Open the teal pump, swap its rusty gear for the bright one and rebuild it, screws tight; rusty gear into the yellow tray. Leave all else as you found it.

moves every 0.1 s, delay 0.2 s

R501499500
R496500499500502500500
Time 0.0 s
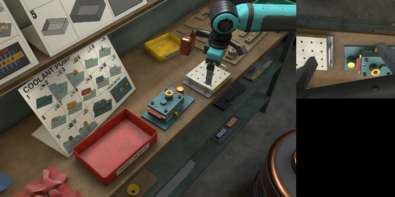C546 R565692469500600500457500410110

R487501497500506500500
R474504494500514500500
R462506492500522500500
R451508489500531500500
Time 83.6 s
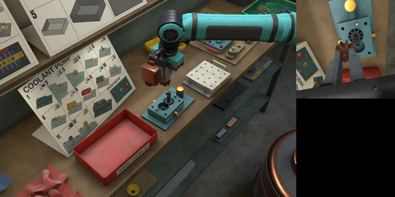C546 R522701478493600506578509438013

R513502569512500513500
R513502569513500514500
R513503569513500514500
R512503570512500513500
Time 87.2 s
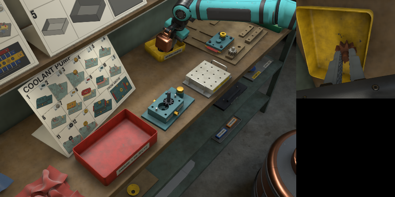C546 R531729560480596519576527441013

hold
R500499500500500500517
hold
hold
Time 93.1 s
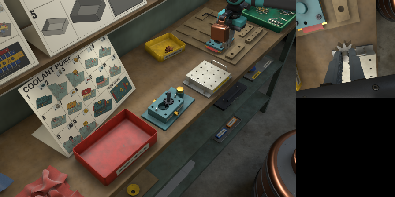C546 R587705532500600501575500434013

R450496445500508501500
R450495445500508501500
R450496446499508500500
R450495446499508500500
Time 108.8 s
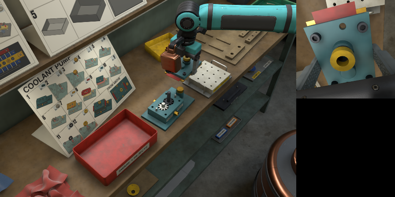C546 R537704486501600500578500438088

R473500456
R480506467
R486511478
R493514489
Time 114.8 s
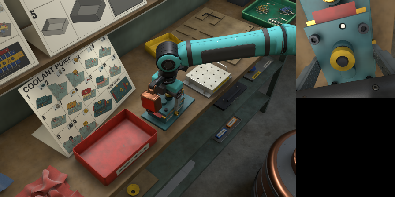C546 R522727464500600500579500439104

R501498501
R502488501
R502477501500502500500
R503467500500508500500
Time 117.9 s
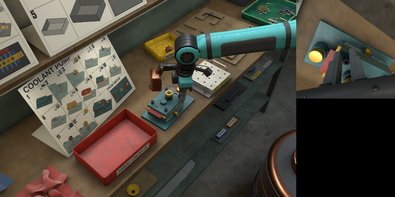C546 R538723469500600500506500400014

R486499503
R490498500
R496498497
R505498496
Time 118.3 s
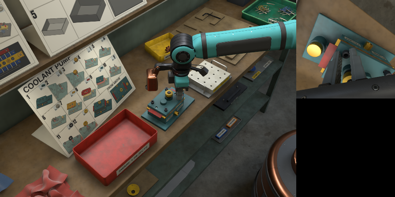C546 R534723469501600500506500400016

R512498496
R517498497
R517498499
R512498502
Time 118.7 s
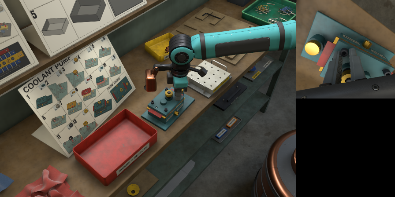C546 R534723468500600500506500400015

R506498505
R497498507
R490499506
R485499504
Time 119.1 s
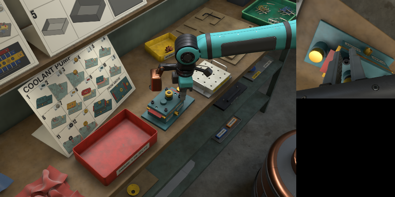C546 R538723469500600500506500400014

R485499503
R490499500
R497499497
R505499496
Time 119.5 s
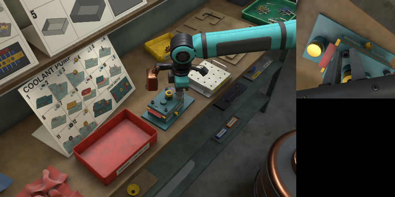C546 R534723469501600500506499400016

R512498496
R516498497
R517498499
R512498502
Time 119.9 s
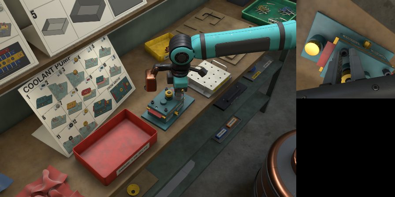C546 R535723468500600500506500400015

R506498506
R497498507
R490499506
R485499504
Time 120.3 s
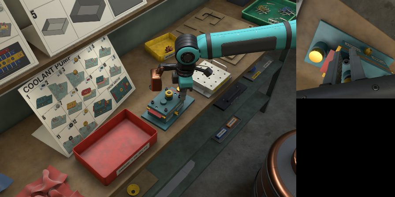C546 R539722469500600500506500400015

R485499503
R489499500
R496499497
R505499496
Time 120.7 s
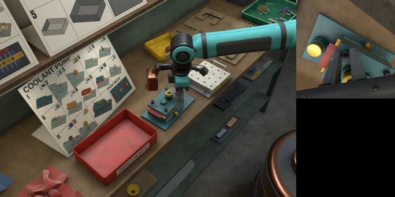C546 R534723469501600499506499400016

R512498496
R517498497
R517498499
R512498502
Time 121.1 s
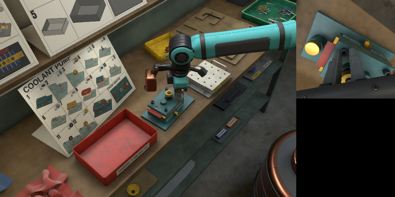C546 R535723468500600500506500400015

R505498505
R497499507
R490499506
R486499504
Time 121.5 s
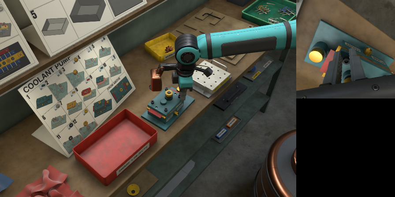C546 R538722469500600500506500400014

R485499503
R490499500
R496499497
R505498496
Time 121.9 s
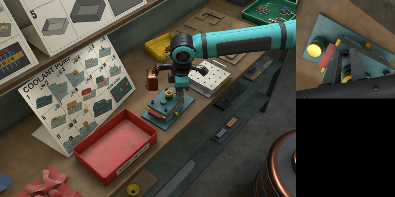C546 R534723469501600500506499400016

R512498496
R516498497
R516499499
R512499502
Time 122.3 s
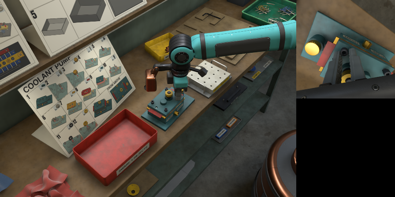C546 R535723468500600500506500400015

R506498505
R498498507
R490499506
R486499504
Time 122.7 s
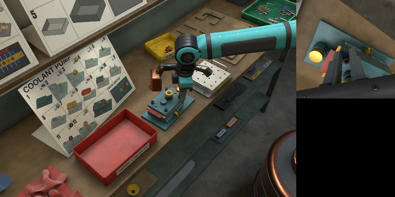C546 R538722469500600500506500400014

R485499503
R489499500
R496499497
R505499496
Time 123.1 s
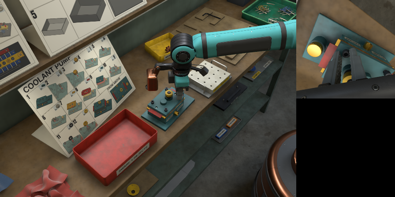C546 R534723469501600499506499400016

R512499496
R516498497
R517498499
R512498502
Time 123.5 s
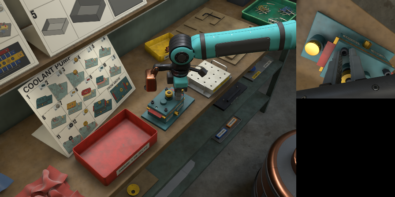C546 R535723468500600500506500400015

R506498505
R497498507
R490499506
R486499504
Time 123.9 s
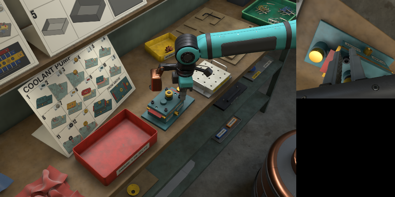C546 R538722469500600500506500400014

R485499503
R490499500
R496499497
R505499496
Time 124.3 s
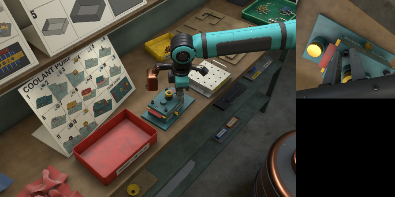C546 R534723469501600499506499400016

R511499496
R511498497
R507498498
hold
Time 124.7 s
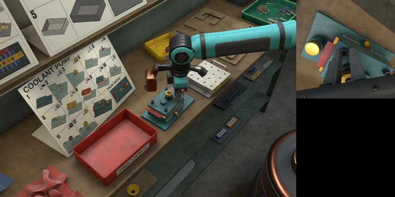C546 R535723468500600500506500400015

hold
R507499499
R511499499
R511498502
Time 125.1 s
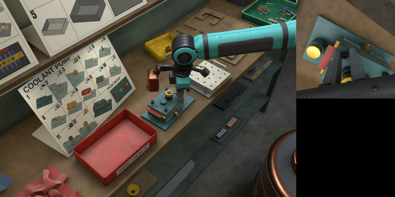C546 R536723468500600501506501400015

R506498505
R497498506
R491499506
R491499502
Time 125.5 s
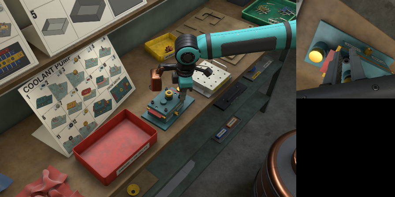C546 R539722469500600501506501400014

R495499499
hold
R501499499500500501485
hold
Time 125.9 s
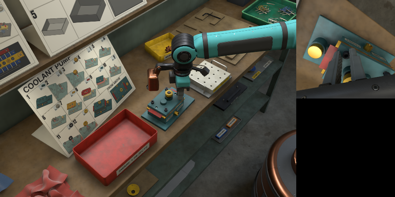C546 R536723469500600500506500400015

hold
hold
R501499501501504500500
R501499501501523500500
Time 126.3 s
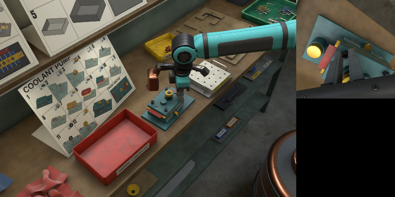C546 R536723468500600500506500400012

R501499501500545500500
R501499501500560500500
R501499501500564500500
R501499501501548500500
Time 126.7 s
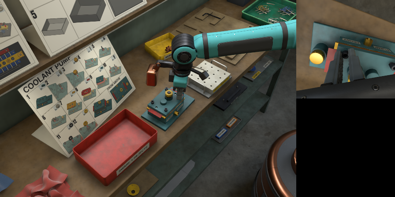C546 R536723468500600500463500407012

hold
hold
R501499501500501500500
hold
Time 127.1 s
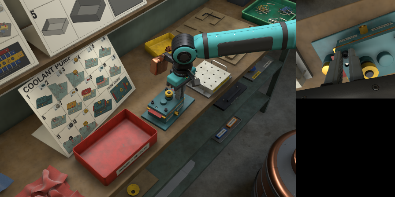C546 R536723469500600500428500431011

R501499501500502500500
R501499501500517501500
R501499500500536501500
R501499500500537500500
R501499500500522500500
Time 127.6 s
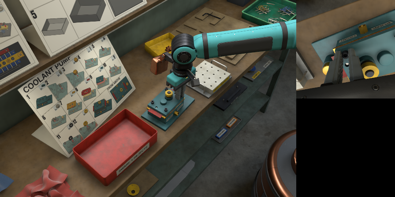C546 R536723469500600500420500440011

hold
hold
hold
R501499500500500500515
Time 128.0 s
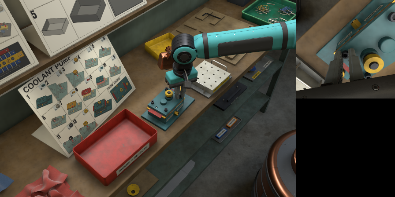C546 R536723469500600500407500463011

R501499500500500500508
hold
R501498501
R501498501500491500500
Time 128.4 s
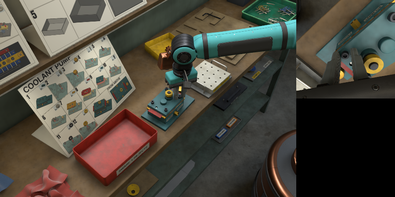C546 R536723468500600500407500463019

R501498501500470500500
R501498500500449500500
R502498500500437500500
R502498500500433500500
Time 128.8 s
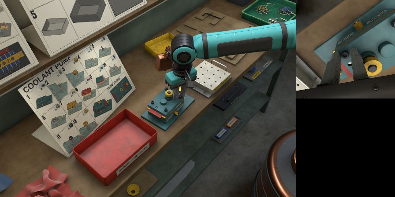C546 R536723469500600500422501437019

R502499501500433500500
R501499501499441500500
R501499501499463500500
R501498500
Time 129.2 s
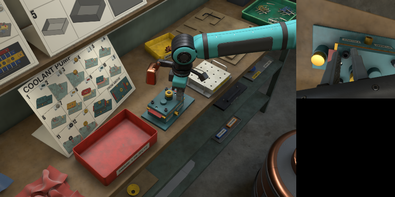C546 R536723469500600501492501400019

R501498497
R504498495500500501495
R509499497
R512499500
